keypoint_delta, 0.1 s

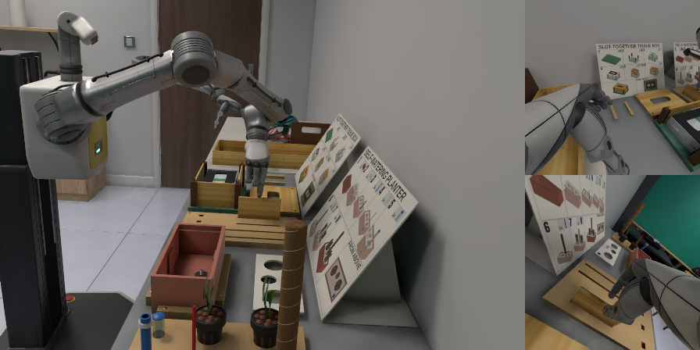R 16 435 1210, 0 100 -7, -2 -7 -100, 6, tips 16 34 135, 17 67 135, 7 47 80, -11 44 71. L -99 363 1713, -1 81 -58, -100 1 2, 104, tips 8 13 132, 25 -114 134, 7 -114 134, -11 -116 130. Base. Camera 539, 2 30 95, 100 -5 0

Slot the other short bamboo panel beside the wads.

R501516501500500504500499495t500500500i500501501m500500500r500500500 L500500500t500500500m500500500r500500500 B500500500
